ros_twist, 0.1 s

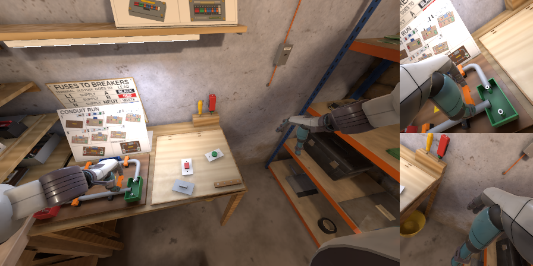R 500 -481 1062, 0 0 -100, 100 0 0, 119, tips 21 -14 152, 30 130 154, 6 130 155. L 459 313 954, 0 0 -100, -100 -7 0, 30, tips 21 -23 153, 22 -93 154, 9 -55 79. Base. Head -8 45. Camera 139 -11 1527, 70 -10 -71, -14 -99 0

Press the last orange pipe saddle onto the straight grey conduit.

right_twist: {linear: {x: 0.000, y: 0.000, z: 0.000}, angular: {x: 0.00, y: 0.00, z: 0.00}}
right_gripper: {position: 0.119}
right_thumb: {thumb_x: 0.000, thumb_y: 0.000, thumb_z: 0.000}
right_index: {index_x: 0.000, index_y: 0.000, index_z: 0.000}
right_middle: {middle_x: 0.000, middle_y: 0.000, middle_z: 0.000}
left_twist: {linear: {x: -0.076, y: 0.113, z: -0.043}, angular: {x: 0.03, y: 0.02, z: -0.05}}
left_gripper: {position: 0.015}
left_thumb: {thumb_x: 0.000, thumb_y: 0.000, thumb_z: 0.000}
left_index: {index_x: 0.000, index_y: 0.000, index_z: 0.000}
left_middle: {middle_x: 0.000, middle_y: 0.000, middle_z: 0.000}
cmd_vel: {linear: {x: 0.000, y: 0.000}, angular: {z: 0.00}}
head: {pan: 0.00, tilt: 0.00}
